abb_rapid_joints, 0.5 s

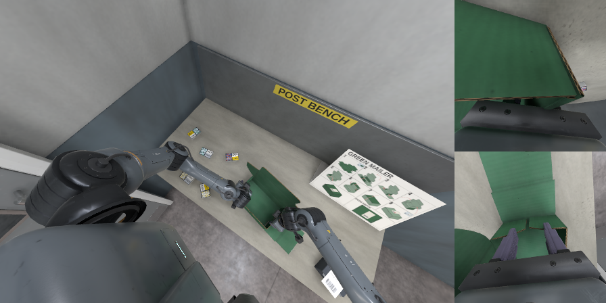R joints 58 27 -102 87 -61 -27 54, 387 -126 89, 0 0 -100, -100 -4 0, 53. L joints 26 24 -85 83 1 -74 87, 395 119 27, 44 26 -86, -16 96 21, 30. Torso joints 633. Base. Camera 199 45 943, 26 30 -92, 76 -65 0
T_ROB_R: MoveAbsJ [57.9,26.8,-101.5,87.1,-61.3,-26.9,53.9], vmax, fine, tool0;
T_ROB_R: g_MoveTo 53.3;
T_ROB_L: MoveAbsJ [25.7,23.9,-85.3,82.6,1.1,-73.8,87.3], vmax, fine, tool0;
T_ROB_L: g_MoveTo 29.9;
Set_torso [632.9];
Set_base [0.0,0.0,0.0];

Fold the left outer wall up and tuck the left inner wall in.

T_ROB_R: MoveAbsJ [57.1,26.8,-102.1,87.0,-60.3,-27.4,53.5], vmax, fine, tool0;
T_ROB_R: g_MoveTo 54.4;
T_ROB_L: MoveAbsJ [27.0,22.7,-89.5,79.7,3.9,-73.4,88.6], vmax, fine, tool0;
T_ROB_L: g_MoveTo 41.7;
Set_torso [630.5];
Set_base [0.1,0.0,0.0];
